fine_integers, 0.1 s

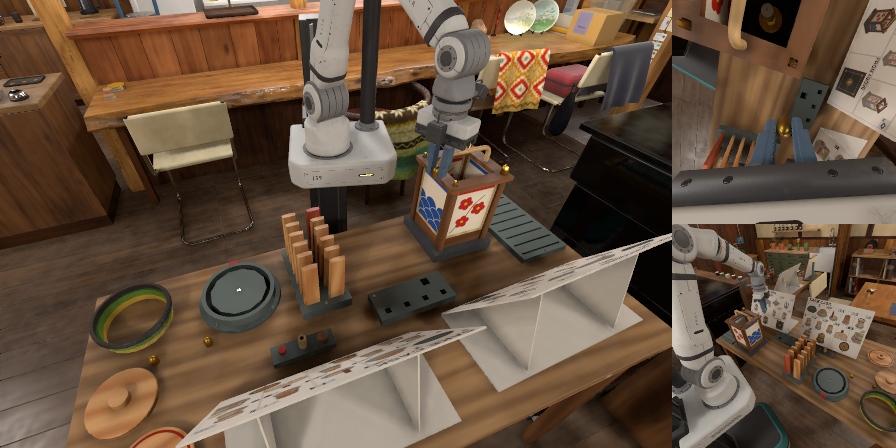R 461 216 306, 1 -1 -100, 79 62 1, 17. Base. Camera 1044 -35 693, -74 4 -67, 7 100 -2
46087,21616,30644,13675,28138,-6,1692,0,0,0

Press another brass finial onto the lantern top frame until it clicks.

43458,26544,30324,13613,28320,162,0,7,5,0
